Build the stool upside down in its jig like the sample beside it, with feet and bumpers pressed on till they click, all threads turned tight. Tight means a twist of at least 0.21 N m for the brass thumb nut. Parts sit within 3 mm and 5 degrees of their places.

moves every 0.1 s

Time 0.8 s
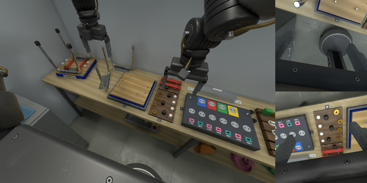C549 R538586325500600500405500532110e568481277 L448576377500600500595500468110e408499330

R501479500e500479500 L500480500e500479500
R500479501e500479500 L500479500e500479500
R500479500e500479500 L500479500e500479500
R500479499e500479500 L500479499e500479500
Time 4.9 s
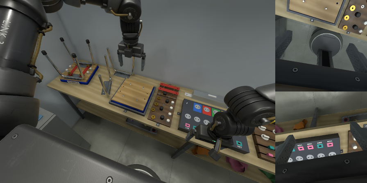C549 R568635287500600500405500532110e618530288 L491595373499600500595501468110e440507341

L555521495e547522505
L552520495e545525504
L544517496
L533513497
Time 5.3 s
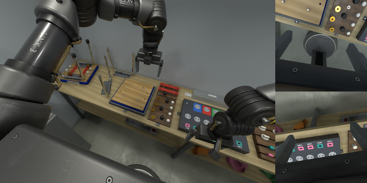C549 R568635287500600500405500532110e617530288 L513603371499600500595501468110e459516342

L517507498
L505502499
hold
hold
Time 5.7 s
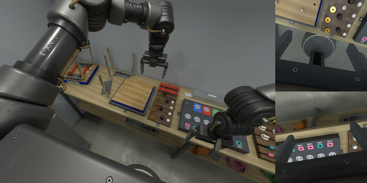C549 R568635287500600500405500532110e618530288 L517605370500600500595500468110e464518342

hold
hold
B500500502
B500500509
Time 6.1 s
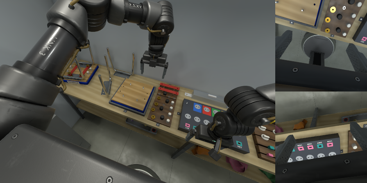C549 R568635287500600500405500532110e618530288 L517605370500600500595500468110e464518342

B500500519
B500500531
R498500501 L497500501 B500500540
B500500549
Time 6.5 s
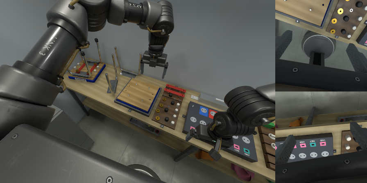C549 R568635287500600500405500532110e618530288 L517605370500600500595500468110e464518342

B500500557
R499499500 B500500564
B500500570
L498500500 B500500575
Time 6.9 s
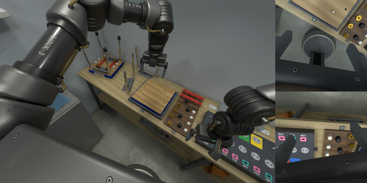C549 R568635288500600500405500532110e617530288 L517605370500600500595500468110e464518342

R499500501 L498500500 B500500578
B500500582
B500500582
B500500582
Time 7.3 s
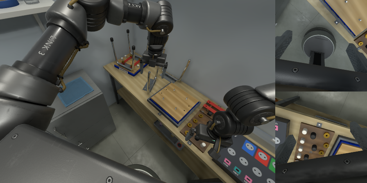C549 R568635288500600500405500532110e618530288 L517605370500600500595500468110e464518342

L500499499 B500500581
B500500577
B500500574
B500500569
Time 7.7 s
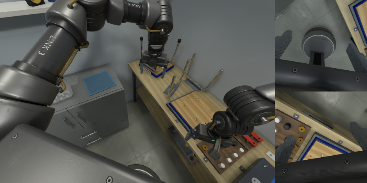C549 R568635288500600500405500532110e618530288 L517605370500600500595500468110e464518342

B500500562
L501500499 B500500553
R501500498 B500500546
B500500538
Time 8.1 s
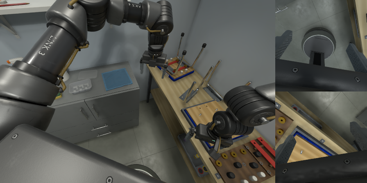C549 R568635288500600500405500532110e618530288 L517605370500600500595500468110e464518342

B500500528
L501499500 B500500517
R501500499 L502499499
B506500501
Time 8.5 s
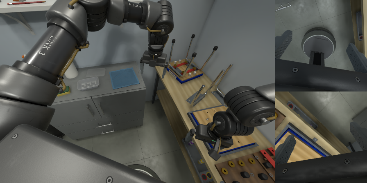C549 R568635287500600500405500532110e618530288 L517605370500600500595500468110e464518342

L502500499 B516500499
B528500499
B538500499
B547500500
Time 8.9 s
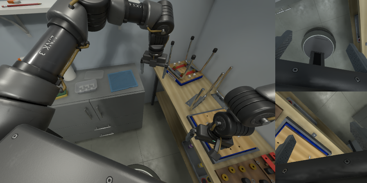C549 R568635288500600500405500532110e618530289 L517605371500600500595500468110e464518343

B556500500
B562500500
B565500499
B566500500
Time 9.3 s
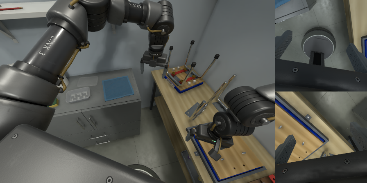C549 R568635288500600500405500532110e618530288 L517605371500600500595500468110e464518343

B564500500
B562500500
B557500499
B550500500
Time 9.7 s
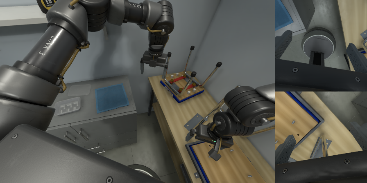C549 R568635287500600500405500532110e618530287 L517605370500600500595500468110e464518341

B541500500
B531500500
B521500500
B509500500
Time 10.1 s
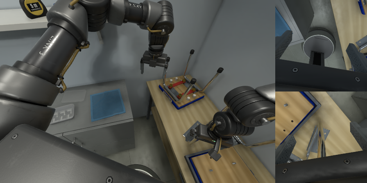C549 R568635287500600500405500532110e617530287 L517605370500600499595500468110e464518341

B502500496
B499500487
B500500477
R502500500 L502500500 B500500467
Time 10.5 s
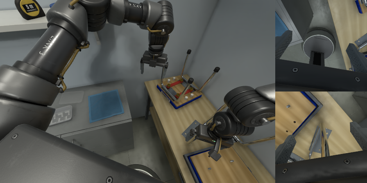C549 R568635288500600500405500532110e619530288 L518605371500600500595500468110e465518343

L503501501 B500500458
B500500449
B500500442
B500500436
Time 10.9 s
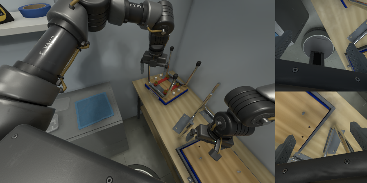C549 R568635287500600500405500532110e618530287 L518605370500600500595500468110e464518342

L501499499 B500500430
R501500499 B500500425
B500500421
B500500418
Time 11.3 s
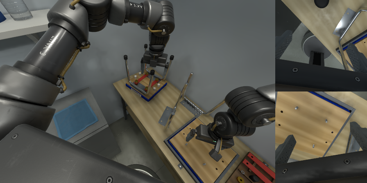C549 R569635287500600500405500532110e618530287 L518605370500600500595500468110e465518342

B500500417
B500500417
B500500418
B500500421
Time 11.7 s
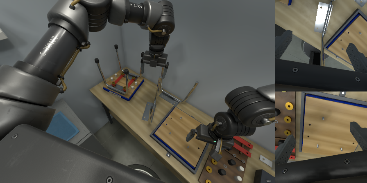C549 R569635287500600500405500532110e620530284 L518605370500600500595500468110e468519343

B500500424
B500500429
B500500437
B500500444
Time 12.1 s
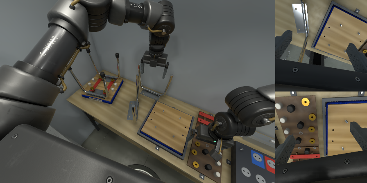C549 R568635287500600500405500532110e618530288 L518605370499600500595500468110e464519342

B500500451
R498500501 L498500500 B500500459
B500500467
B500500477
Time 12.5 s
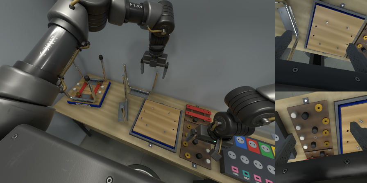C549 R568635287500600500405500532110e618530288 L518605370500600500595500468110e464518342

B500500488
L497500501
R498499501 L497500501
hold
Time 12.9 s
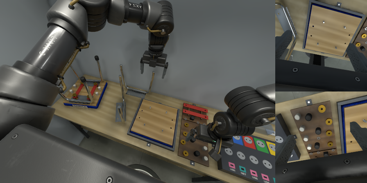C549 R568635287500600500405500532110e618530288 L517605370500600500595500468110e464518342

hold
hold
L496506498500508500460
L490514497500517500460
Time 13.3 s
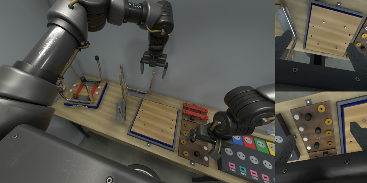C549 R568635288500600500405500532110e618530288 L517606370500600500593500464110e463519343

L484522495500525500460
L480527494500531500460
L479529493500533500460
L479531493500535500460e484506506
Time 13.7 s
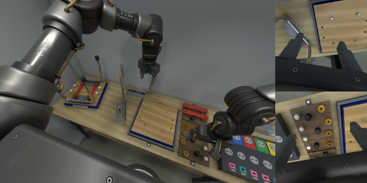C549 R568635287500600500405500532110e618530288 L509616368499600500571500429061e457522345

L479530493500535500468e484511507
L479529493500535500500e482516508
L478531493500535500500e481521509
L478531494500535500500e483521508
